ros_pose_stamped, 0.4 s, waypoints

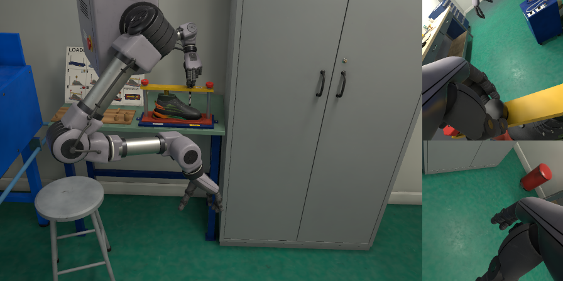R 143 -299 883, -28 -9 -96, 96 6 -29, 96, tips 15 -12 123, 26 105 124, 5 106 125, -16 106 122, -40 102 103. L 420 418 992, 1 0 -100, 17 99 0, 28, tips 16 -25 124, 22 -67 125, 5 -69 125, -12 -43 56, -28 -40 51. Base. Camera -258 -1154 1691, 39 76 -51, 90 -44 4
right_pose: {position: {x: 0.1427, y: -0.2991, z: 0.8827}, orientation: {x: -0.674, y: -0.724, z: 0.130, w: 0.073}}
right_gripper: {position: 0.0960}
right_thumb: {thumb_x: 0.0150, thumb_y: -0.0121, thumb_z: 0.1231}
right_index: {index_x: 0.0259, index_y: 0.1054, index_z: 0.1244}
right_middle: {middle_x: 0.0050, middle_y: 0.1063, middle_z: 0.1253}
right_ring: {ring_x: -0.0161, ring_y: 0.1062, ring_z: 0.1217}
right_little: {little_x: -0.0397, little_y: 0.1020, little_z: 0.1032}
left_pose: {position: {x: 0.4197, y: 0.4176, z: 0.9919}, orientation: {x: 0.086, y: 0.996, z: 0.001, w: 0.004}}
left_gripper: {position: 0.0285}
left_thumb: {thumb_x: 0.0163, thumb_y: -0.0246, thumb_z: 0.1241}
left_index: {index_x: 0.0223, index_y: -0.0674, index_z: 0.1251}
left_middle: {middle_x: 0.0050, middle_y: -0.0689, middle_z: 0.1249}
left_ring: {ring_x: -0.0118, ring_y: -0.0430, ring_z: 0.0559}
left_little: {little_x: -0.0277, little_y: -0.0400, little_z: 0.0510}
base: {forward: 0.0000, left: 0.0000, turn_left: 0.000}

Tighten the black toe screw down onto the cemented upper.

right_pose: {position: {x: 0.1426, y: -0.2990, z: 0.8827}, orientation: {x: -0.674, y: -0.724, z: 0.130, w: 0.074}}
right_thumb: {thumb_x: 0.0150, thumb_y: -0.0120, thumb_z: 0.1231}
left_pose: {position: {x: 0.4206, y: 0.4164, z: 0.9917}, orientation: {x: 0.014, y: 1.000, z: 0.000, w: 0.002}}
left_gripper: {position: 0.0315}
left_thumb: {thumb_x: 0.0154, thumb_y: -0.0232, thumb_z: 0.1241}
left_index: {index_x: 0.0224, index_y: -0.0695, index_z: 0.1253}
left_middle: {middle_x: 0.0050, middle_y: -0.0711, middle_z: 0.1249}
left_ring: {ring_x: -0.0117, ring_y: -0.0431, ring_z: 0.0559}
left_little: {little_x: -0.0275, little_y: -0.0401, little_z: 0.0509}
base: {forward: 0.0011, left: -0.0001, turn_left: -0.001}
